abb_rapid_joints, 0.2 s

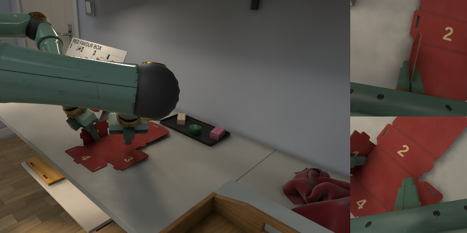R joints 93 41 -110 108 -123 46 6, 503 -93 47, 27 43 -86, 85 -53 -1, 0. L joints 100 11 -122 110 -153 83 96, 455 37 20, 44 3 -90, 9 -100 2, 1. Torso joints 291. Base. Camera 63 -763 478, 64 66 -39, 74 -67 6
T_ROB_R: MoveAbsJ [93.4,40.8,-109.7,107.7,-123.1,45.7,5.7], vmax, fine, tool0;
T_ROB_R: g_MoveTo 0.0;
T_ROB_L: MoveAbsJ [99.6,11.2,-122.2,110.4,-152.6,82.6,95.8], vmax, fine, tool0;
T_ROB_L: g_MoveTo 1.2;
Set_torso [291.2];
Set_base [0.0,0.0,0.0];

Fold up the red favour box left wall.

T_ROB_R: MoveAbsJ [93.4,42.3,-107.4,99.0,-100.5,40.0,-22.1], vmax, fine, tool0;
T_ROB_L: MoveAbsJ [100.3,8.6,-124.4,112.7,-159.1,88.0,101.5], vmax, fine, tool0;
T_ROB_L: g_MoveTo 0.0;
Set_base [0.0,-0.2,0.0];
